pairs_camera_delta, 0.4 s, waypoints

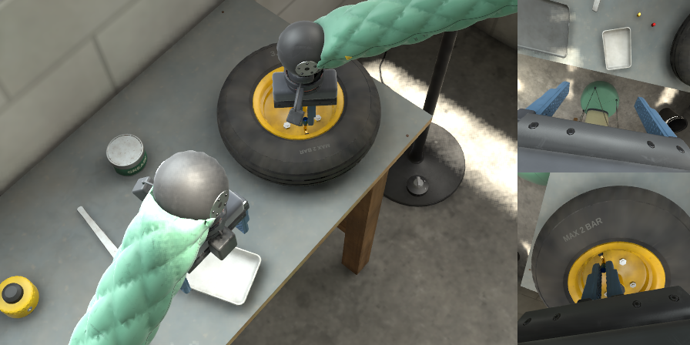R 87 -102 1300, 7 47 88, -100 5 5, 9. L -66 117 989, 6 48 88, 67 -67 32, 110. Camera 1190, -6 -47 -88

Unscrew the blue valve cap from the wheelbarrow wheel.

R: position x=+0 y=+0 z=+0 rotation rx=-3.4 ry=-25.0 rz=-45.8 grip=-9 | L: position x=+0 y=+0 z=-1
